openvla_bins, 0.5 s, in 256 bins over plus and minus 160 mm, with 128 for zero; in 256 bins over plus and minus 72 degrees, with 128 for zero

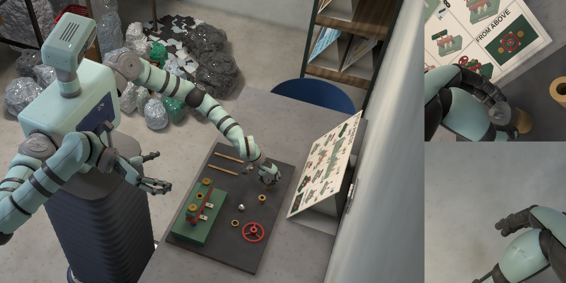R -123 70 1197, 89 -6 45, 33 77 -55, 81, tips 13 -10 103, 18 89 104, 3 90 105. L 219 154 1917, -1 66 75, -99 -11 8, 29, tips 12 -16 105, 20 -57 106, 5 -57 106. Base. Camera 1608, 1 -66 -75

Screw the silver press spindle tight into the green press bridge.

128 128 128 128 128 128 255 128 128 128 128 128 128 128 128 128 128 123 122 128 128 128 35 129 119 126 128 133 127 128 129 126 128 128 128
